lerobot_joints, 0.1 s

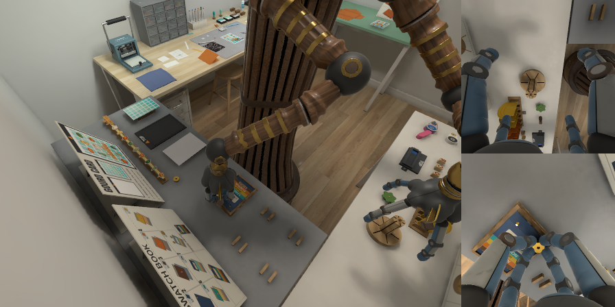R joints -46 76 131 113 -56 -61 49, 487 -291 38, 0 0 -100, -66 -75 0, 19, tips 0 -18 178, 18 -1 178, 2 21 178, -19 -5 177. L joints 55 54 -82 102 56 -103 130, 661 284 213, 0 0 -100, 0 -100 0, 195, tips 0 110 179, 110 0 179, 0 -110 179, -110 0 179. Torso joints 505. Base. Camera 927 -275 859, -62 3 -78, 1 100 3
{"right_j1.pos": -46.4, "right_j2.pos": 75.5, "right_j3.pos": 131.4, "right_j4.pos": 113.5, "right_j5.pos": -55.9, "right_j6.pos": -61.1, "right_j7.pos": 49.3, "right_grip.pos": 10, "right_thumb_x.pos": 0.0, "right_thumb_y.pos": -18.2, "right_thumb_z.pos": 178.0, "right_index_x.pos": 18.4, "right_index_y.pos": -1.4, "right_index_z.pos": 177.7, "right_middle_x.pos": 2.3, "right_middle_y.pos": 20.7, "right_middle_z.pos": 178.4, "right_ring_x.pos": -18.8, "right_ring_y.pos": -5.0, "right_ring_z.pos": 177.5, "left_j1.pos": 55.3, "left_j2.pos": 54.4, "left_j3.pos": -82.1, "left_j4.pos": 102.1, "left_j5.pos": 55.8, "left_j6.pos": -103.2, "left_j7.pos": 130.1, "left_grip.pos": 100, "left_thumb_x.pos": 0.0, "left_thumb_y.pos": 109.8, "left_thumb_z.pos": 178.8, "left_index_x.pos": 109.8, "left_index_y.pos": 0.0, "left_index_z.pos": 178.8, "left_middle_x.pos": 0.0, "left_middle_y.pos": -109.8, "left_middle_z.pos": 178.8, "left_ring_x.pos": -109.8, "left_ring_y.pos": 0.0, "left_ring_z.pos": 178.8, "t1.pos": 504.6, "forward.pos": 0.0, "left.pos": 0.0, "turn_left.pos": 0.0}

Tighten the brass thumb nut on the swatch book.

{"right_j1.pos": -44.8, "right_j2.pos": 77.3, "right_j3.pos": 132.9, "right_j4.pos": 113.6, "right_j5.pos": -56.5, "right_j6.pos": -58.9, "right_j7.pos": 57.5, "right_grip.pos": 2, "right_thumb_x.pos": 1.0, "right_thumb_y.pos": -7.0, "right_thumb_z.pos": 171.5, "right_index_x.pos": 4.4, "right_index_y.pos": 8.6, "right_index_z.pos": 169.7, "right_middle_x.pos": -8.2, "right_middle_y.pos": 2.6, "right_middle_z.pos": 168.1, "right_ring_x.pos": -4.8, "right_ring_y.pos": -7.0, "right_ring_z.pos": 169.5, "left_j1.pos": 55.3, "left_j2.pos": 54.4, "left_j3.pos": -82.1, "left_j4.pos": 102.2, "left_j5.pos": 55.8, "left_j6.pos": -103.3, "left_j7.pos": 130.2, "left_grip.pos": 100, "left_thumb_x.pos": 0.0, "left_thumb_y.pos": 109.8, "left_thumb_z.pos": 178.8, "left_index_x.pos": 109.8, "left_index_y.pos": 0.0, "left_index_z.pos": 178.8, "left_middle_x.pos": 0.0, "left_middle_y.pos": -109.8, "left_middle_z.pos": 178.8, "left_ring_x.pos": -109.8, "left_ring_y.pos": 0.0, "left_ring_z.pos": 178.8, "t1.pos": 504.6, "forward.pos": -0.1, "left.pos": 0.0, "turn_left.pos": 0.0}
